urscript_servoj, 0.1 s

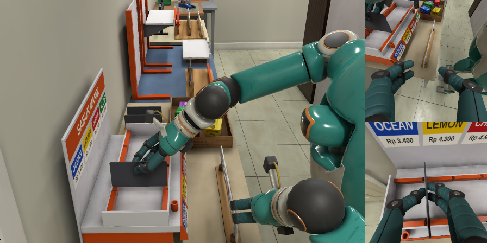R joints 76 22 -50 101 23 -103 160, 562 6 191, 70 -4 -71, -2 -100 3, 0, tips 0 -7 144, 12 7 146, -12 7 146. L joints 19 63 5 137 -78 74 -117, 319 166 204, 13 -74 -66, -99 -17 0, 49, tips 0 34 146, 12 -33 147, -12 -33 147. Torso joints 470. Base. Camera 462 712 683, 0 -88 -47, -100 1 -1
servoj([1.3278, 0.3849, -0.8795, 1.7659, 0.4062, -1.8019, 2.7884]) # right
rq_move(255) # right
set_thumb([0.000, -0.007, 0.144]) # right
set_index([0.012, 0.007, 0.146]) # right
set_middle([-0.012, 0.007, 0.146]) # right
servoj([0.3291, 1.1042, 0.0920, 2.3937, -1.3579, 1.2969, -2.0430]) # left
rq_move(155) # left
set_thumb([0.000, 0.034, 0.146]) # left
set_index([0.012, -0.033, 0.147]) # left
set_middle([-0.012, -0.033, 0.147]) # left
set_torso([0.470])
set_base([0.000, 0.000, 0.0000])

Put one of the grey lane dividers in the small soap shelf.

servoj([1.3296, 0.3678, -0.8841, 1.7486, 0.3995, -1.7954, 2.7904]) # right
set_thumb([0.000, 0.018, 0.129]) # right
set_index([0.012, -0.013, 0.135]) # right
set_middle([-0.012, -0.012, 0.136]) # right
servoj([0.3277, 1.1031, 0.0910, 2.3927, -1.3584, 1.2967, -2.0440]) # left
rq_move(154) # left
set_thumb([0.000, 0.035, 0.146]) # left
